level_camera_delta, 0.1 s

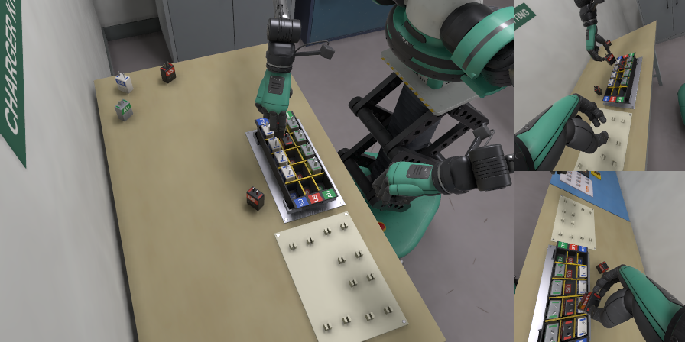R 60 783 739, 4 98 20, -22 21 -95, 24, tips 15 26 124, 24 65 125, 6 65 125, -10 43 56, -22 42 51. L 285 747 484, -4 100 2, 88 5 -47, 13, tips 15 -33 124, 24 -61 126, 6 -61 125, -10 -41 66, -22 -39 60. Base. Camera 1751, 0 80 59, 100 0 0

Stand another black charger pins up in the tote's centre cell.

R524505482500481500485t501512497i499496499m499493498r500499500l501499501 L500500500500500500501m500500500r500500500l500500500
